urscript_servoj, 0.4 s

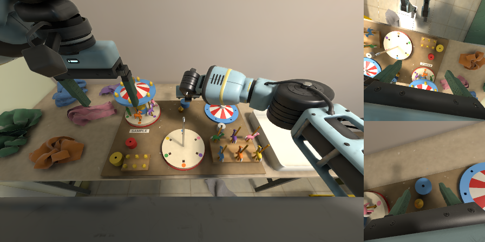R joints 109 8 -100 67 -124 61 -109, 692 -28 99, 59 2 -81, 1 -100 -1, 73. L joints 121 40 -65 116 109 -113 81, 396 174 337, 0 0 -100, 0 100 0, 110. Torso joints 432. Base. Head 0 51. Camera 176 0 536, 62 0 -78, 0 -100 0
servoj([1.8997, 0.1473, -1.7521, 1.1623, -2.1725, 1.0674, -1.9082]) # right
rq_move(86) # right
servoj([2.1156, 0.6940, -1.1379, 2.0195, 1.9059, -1.9803, 1.4190]) # left
rq_move(0) # left
set_torso([0.432])
set_base([0.000, 0.000, 0.0000])
set_head([-0.0004, 0.8983])

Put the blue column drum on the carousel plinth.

servoj([1.8317, 0.0595, -1.7737, 0.9833, -2.2380, 0.9619, -1.9082]) # right
